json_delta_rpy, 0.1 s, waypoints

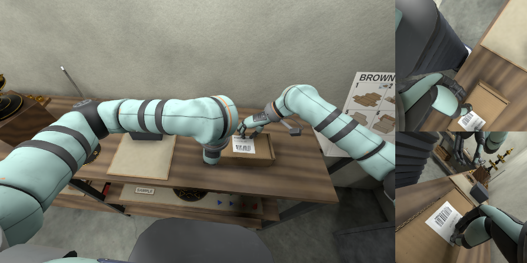R 463 -131 78, 0 1 -100, 0 100 1, 13, tips 13 26 105, 17 52 106, 4 52 105. L 358 -12 163, 73 -17 -66, 67 0 74, 17, tips 13 -25 104, 18 -54 105, 4 -55 106. Base. Head 6 50. Camera 101 7 577, 59 7 -81, 10 -99 -1

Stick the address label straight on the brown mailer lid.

{"right": {"position": {"x": 1.7, "y": 13.3, "z": 4.3}, "rotation": {"roll": -0.5, "pitch": 0.0, "yaw": -0.4}, "thumb": {"thumb_x": -0.6, "thumb_y": 0.1, "thumb_z": 0.0}, "index": {"index_x": 0.0, "index_y": 0.1, "index_z": 0.0}, "middle": {"middle_x": -1.0, "middle_y": 0.0, "middle_z": 0.0}}, "left": {"position": {"x": -1.0, "y": 30.1, "z": 6.5}, "rotation": {"roll": 0.1, "pitch": 0.2, "yaw": 1.0}, "grip": 0.22, "thumb": {"thumb_x": 0.0, "thumb_y": -0.1, "thumb_z": 0.0}, "index": {"index_x": 0.1, "index_y": -1.4, "index_z": -0.7}, "middle": {"middle_x": 0.0, "middle_y": 0.1, "middle_z": 0.0}}, "base": {"forward": 0.5, "left": 0.7, "turn_left": 0.0}, "head": {"pan": -0.3, "tilt": -0.1}}
